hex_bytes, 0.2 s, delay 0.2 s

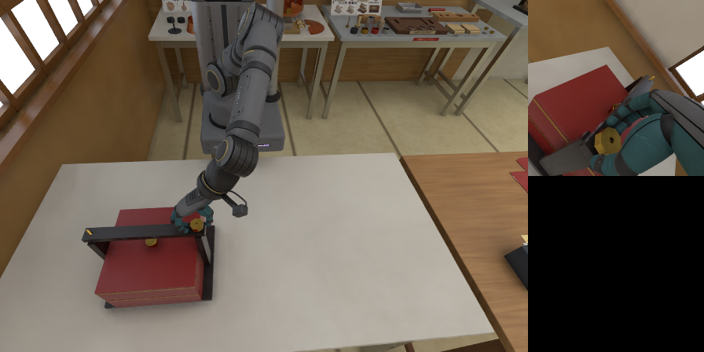R -135 538 298, 1 100 0, -97 1 -23, 38, tips 13 13 105, 21 64 106, 5 64 105. Base. Camera 754, 3 77 64, 100 -4 0

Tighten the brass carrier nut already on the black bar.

8057F58048057F73968AE800800800800800800800800800800800800
